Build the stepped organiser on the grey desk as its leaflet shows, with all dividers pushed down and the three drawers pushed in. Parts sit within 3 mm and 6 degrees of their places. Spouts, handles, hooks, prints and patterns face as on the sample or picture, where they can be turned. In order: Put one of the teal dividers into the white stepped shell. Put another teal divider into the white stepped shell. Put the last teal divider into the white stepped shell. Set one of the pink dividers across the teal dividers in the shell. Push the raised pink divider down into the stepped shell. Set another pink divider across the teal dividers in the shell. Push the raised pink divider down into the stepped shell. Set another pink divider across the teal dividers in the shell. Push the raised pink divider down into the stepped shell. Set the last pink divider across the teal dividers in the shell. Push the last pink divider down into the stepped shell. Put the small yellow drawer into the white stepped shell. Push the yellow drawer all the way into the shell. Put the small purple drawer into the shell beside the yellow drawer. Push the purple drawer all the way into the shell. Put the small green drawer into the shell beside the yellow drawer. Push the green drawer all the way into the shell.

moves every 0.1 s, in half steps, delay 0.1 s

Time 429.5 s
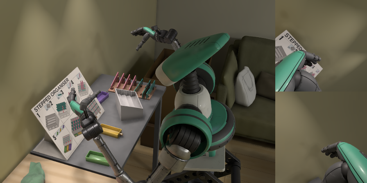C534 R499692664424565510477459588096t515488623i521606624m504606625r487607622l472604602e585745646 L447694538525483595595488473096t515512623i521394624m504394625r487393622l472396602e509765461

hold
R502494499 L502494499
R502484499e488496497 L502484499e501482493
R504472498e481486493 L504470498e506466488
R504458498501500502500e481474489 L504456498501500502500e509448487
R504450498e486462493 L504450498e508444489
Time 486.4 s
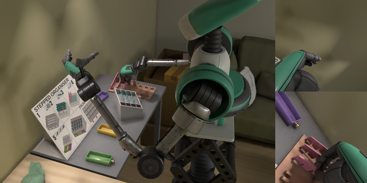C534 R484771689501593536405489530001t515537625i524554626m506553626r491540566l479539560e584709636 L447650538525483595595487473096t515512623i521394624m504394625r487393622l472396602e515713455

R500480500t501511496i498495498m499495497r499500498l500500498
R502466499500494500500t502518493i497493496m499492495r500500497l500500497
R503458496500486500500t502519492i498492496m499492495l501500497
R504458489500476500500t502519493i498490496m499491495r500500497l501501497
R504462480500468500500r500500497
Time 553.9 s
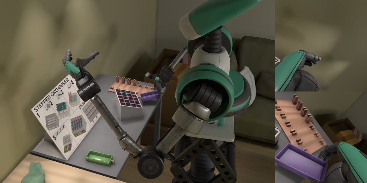C534 R532772654496600499486500599045t514515624i523575626m506574625r490543556l478542551e593665656 L447650538525483595595487473096t515512623i521394624m504394625r487393622l472396602e515713455

R480504494
hold
hold
hold
hold
hold
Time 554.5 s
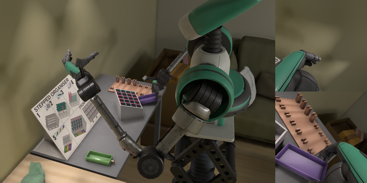C534 R529774653496600499486500599045t514515624i523575626m506574625r490543556l478542551e592670655 L447650538525483595595487473096t515512623i521394624m504394625r487393622l472396602e515713455

R496500502
R493500503500498500500
R489502505499498498500
R488500503
R489500501
R490498498
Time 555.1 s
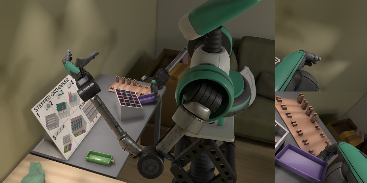C534 R527775654497600499486501599045t514515624i523575626m506574625r490543556l478542551e592671655 L447650538525483595595487473096t515512623i521394624m504394625r487393622l472396602e515713455

R496498495
R499496494
R501494493
hold
R498498496
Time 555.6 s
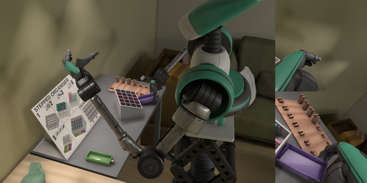C534 R526774653497600499486501599045t515515624i523575626m506574625r490543556l478542551e591672655 L447650538525483595595487473096t515512623i521394624m504394625r487393622l472396602e515713455

R496502497500498504500
R495510498497498512500
R497516499497498517500
R495518503496496520500t499525495
R493516503497492517500
